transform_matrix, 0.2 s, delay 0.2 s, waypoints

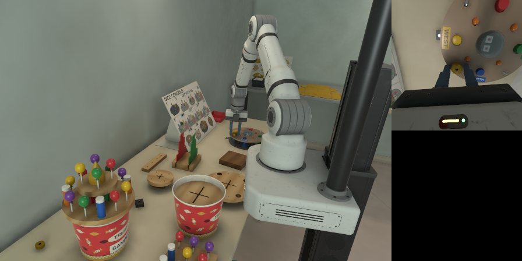R 238 -497 68, 0 0 -100, -100 -1 0, 30. Base. Camera 196 877 642, 17 -91 -39, -98 -20 4
matrix: 0.012 -1.000 0.000 0.238 -1.000 -0.012 -0.002 -0.497 0.002 0.000 -1.000 0.068; gripper: 0.030
base: 0.000 0.000 0.000

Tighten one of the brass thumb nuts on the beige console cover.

matrix: 0.808 -0.589 -0.004 0.238 -0.589 -0.808 -0.007 -0.498 0.000 0.008 -1.000 0.068
